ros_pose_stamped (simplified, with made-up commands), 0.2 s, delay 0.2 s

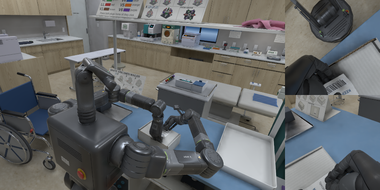R 510 -107 106, -43 48 -76, 83 54 -14, 0, tips 15 41 124, 21 51 126, 4 50 125, -12 48 120, -25 51 108. L 440 -97 104, 66 -4 -75, 75 -2 67, 21, tips 15 -29 124, 21 -64 126, 4 -67 125, -13 -65 122, -28 -67 109. Base. Camera -324 -454 788, 75 48 -45, 56 -83 4
right_pose: {position: {x: 0.5099, y: -0.1065, z: 0.1061}, orientation: {x: -0.469, y: -0.813, z: -0.105, w: 0.328}}
right_gripper: {position: 0.0000}
right_thumb: {thumb_x: 0.0148, thumb_y: 0.0412, thumb_z: 0.1241}
right_index: {index_x: 0.0214, index_y: 0.0510, index_z: 0.1258}
right_middle: {middle_x: 0.0041, middle_y: 0.0497, middle_z: 0.1246}
right_ring: {ring_x: -0.0118, ring_y: 0.0480, ring_z: 0.1201}
right_little: {little_x: -0.0253, little_y: 0.0512, little_z: 0.1083}
left_pose: {position: {x: 0.4402, y: -0.0969, z: 0.1044}, orientation: {x: 0.672, y: 0.649, z: 0.243, w: 0.261}}
left_gripper: {position: 0.0214}
left_thumb: {thumb_x: 0.0153, thumb_y: -0.0291, thumb_z: 0.1242}
left_index: {index_x: 0.0208, index_y: -0.0642, index_z: 0.1257}
left_middle: {middle_x: 0.0035, middle_y: -0.0667, middle_z: 0.1252}
left_ring: {ring_x: -0.0127, ring_y: -0.0650, ring_z: 0.1219}
left_little: {little_x: -0.0278, little_y: -0.0669, little_z: 0.1089}
base: {forward: 0.0000, left: 0.0000, turn_left: 0.000}

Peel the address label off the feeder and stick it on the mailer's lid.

right_pose: {position: {x: 0.5088, y: -0.1075, z: 0.1020}, orientation: {x: -0.469, y: -0.812, z: -0.103, w: 0.330}}
right_thumb: {thumb_x: 0.0155, thumb_y: 0.0438, thumb_z: 0.1233}
right_index: {index_x: 0.0207, index_y: 0.0477, index_z: 0.1245}
right_middle: {middle_x: 0.0041, middle_y: 0.0494, middle_z: 0.1243}
right_ring: {ring_x: -0.0125, ring_y: 0.0511, ring_z: 0.1217}
right_little: {little_x: -0.0275, little_y: 0.0529, little_z: 0.1093}
left_pose: {position: {x: 0.4264, y: -0.0963, z: 0.1217}, orientation: {x: 0.673, y: 0.649, z: 0.242, w: 0.260}}
left_gripper: {position: 0.0206}
left_thumb: {thumb_x: 0.0148, thumb_y: -0.0284, thumb_z: 0.1243}
left_index: {index_x: 0.0208, index_y: -0.0646, index_z: 0.1256}
left_middle: {middle_x: 0.0037, middle_y: -0.0652, middle_z: 0.1250}
left_ring: {ring_x: -0.0128, ring_y: -0.0649, ring_z: 0.1218}
left_little: {little_x: -0.0275, little_y: -0.0673, little_z: 0.1089}
base: {forward: -0.0001, left: 0.0002, turn_left: 0.000}
